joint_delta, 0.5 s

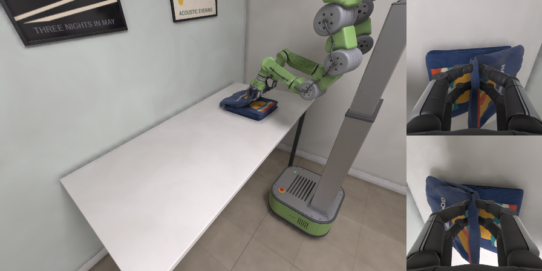R joints -18 -21 38 95 138 110 -20, 480 -100 148, 37 0 -93, -93 -1 -37, 2, tips 17 -11 145, 18 7 143, -18 9 144, -18 -10 145. L joints -16 -28 48 88 140 106 -18, 479 113 148, 37 0 -93, 93 1 37, 3, tips 19 11 145, 18 -7 143, -18 -7 143, -18 11 145. Torso joints 824. Base. Camera -151 1186 694, 60 -56 -57, -72 -69 -8

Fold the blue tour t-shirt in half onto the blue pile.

R489473474508515474532498t501531480i500462471m500459469r500542469 L490473472511516473522497t500470481i500538471m500538470r500457467 B500500500
